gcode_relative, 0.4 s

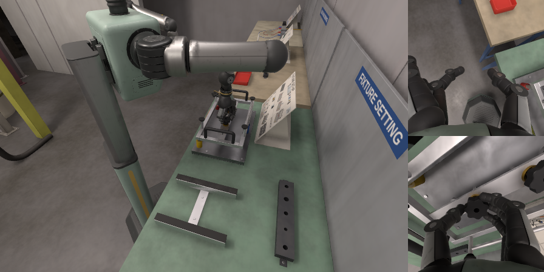R 422 -163 141, 3 -2 -100, 97 24 2, 42, tips 0 -30 145, 23 16 144, 0 30 147, -23 21 146. L 527 338 242, 57 14 -81, 26 -96 2, 44, tips 0 31 145, 23 -102 129, 0 -30 147, -23 -100 132. Base. Camera -150 -821 772, 41 63 -66, 83 -56 -2

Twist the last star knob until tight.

T1 G91 G1 X-0.2 Y0.4 Z0.0 A0.0 B-0.1 C-2.9 S46.0
T1 M100 (thumb) 0.0 -3.0 0.4
T1 M100 (index) 0.0 4.3 0.7
T1 M100 (middle) 0.0 3.4 0.1
T1 M100 (ring) 0.0 3.2 0.1
T2 G91 G1 X-0.1 Y-0.3 Z0.2
